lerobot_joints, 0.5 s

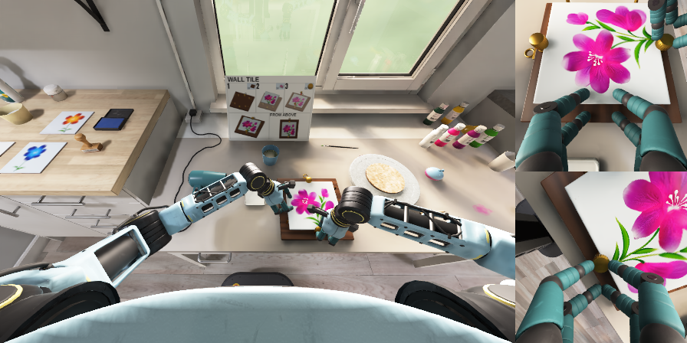R joints 26 69 -63 133 52 -79 89, 291 -232 53, -1 0 -100, 90 -44 -1, 17, tips 18 -17 130, 19 17 131, -19 7 127, -19 -6 127. L joints 34 12 -63 86 54 -64 55, 405 -109 40, 0 -56 -83, -100 1 0, 30, tips 19 23 131, 19 -23 131, -19 -23 131, -19 24 131. Torso joints 724. Base. Head 0 55. Camera 123 -1 653, 57 0 -82, 0 -100 0
{"right_j1.pos": 25.9, "right_j2.pos": 69.2, "right_j3.pos": -63.5, "right_j4.pos": 132.8, "right_j5.pos": 51.7, "right_j6.pos": -78.9, "right_j7.pos": 88.5, "right_grip.pos": 16, "right_thumb_x.pos": 18.4, "right_thumb_y.pos": -16.7, "right_thumb_z.pos": 130.4, "right_index_x.pos": 18.6, "right_index_y.pos": 16.9, "right_index_z.pos": 130.6, "right_middle_x.pos": -18.6, "right_middle_y.pos": 6.7, "right_middle_z.pos": 126.9, "right_ring_x.pos": -18.6, "right_ring_y.pos": -6.0, "right_ring_z.pos": 127.2, "left_j1.pos": 34.0, "left_j2.pos": 11.8, "left_j3.pos": -63.1, "left_j4.pos": 86.0, "left_j5.pos": 53.9, "left_j6.pos": -63.7, "left_j7.pos": 54.6, "left_grip.pos": 27, "left_thumb_x.pos": 18.8, "left_thumb_y.pos": 23.2, "left_thumb_z.pos": 130.8, "left_index_x.pos": 18.6, "left_index_y.pos": -23.1, "left_index_z.pos": 131.3, "left_middle_x.pos": -18.6, "left_middle_y.pos": -22.9, "left_middle_z.pos": 131.0, "left_ring_x.pos": -18.6, "left_ring_y.pos": 23.9, "left_ring_z.pos": 130.8, "t1.pos": 723.9, "forward.pos": 0.0, "left.pos": 0.0, "turn_left.pos": 0.0, "pan.pos": -0.1, "tilt.pos": 55.0}

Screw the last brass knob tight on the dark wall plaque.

{"right_j1.pos": 28.1, "right_j2.pos": 69.1, "right_j3.pos": -64.8, "right_j4.pos": 131.6, "right_j5.pos": 52.9, "right_j6.pos": -78.5, "right_j7.pos": 69.9, "right_grip.pos": 23, "right_thumb_x.pos": 18.3, "right_thumb_y.pos": -21.7, "right_thumb_z.pos": 130.6, "right_index_x.pos": 18.6, "right_index_y.pos": 21.5, "right_index_z.pos": 130.8, "right_middle_x.pos": -18.6, "right_middle_y.pos": 11.4, "right_middle_z.pos": 127.4, "right_ring_x.pos": -18.6, "right_ring_y.pos": -10.4, "right_ring_z.pos": 127.7, "left_j1.pos": 33.7, "left_j2.pos": 11.7, "left_j3.pos": -63.3, "left_j4.pos": 85.2, "left_j5.pos": 54.0, "left_j6.pos": -63.2, "left_j7.pos": 54.0, "left_grip.pos": 27, "left_thumb_x.pos": 18.8, "left_thumb_y.pos": 23.2, "left_thumb_z.pos": 130.8, "left_index_x.pos": 18.6, "left_index_y.pos": -23.3, "left_index_z.pos": 131.3, "left_middle_x.pos": -18.6, "left_middle_y.pos": -21.3, "left_middle_z.pos": 130.3, "left_ring_x.pos": -18.6, "left_ring_y.pos": 26.2, "left_ring_z.pos": 131.9, "t1.pos": 723.4, "forward.pos": -0.1, "left.pos": 0.2, "turn_left.pos": 0.0, "pan.pos": 0.1, "tilt.pos": 54.9}
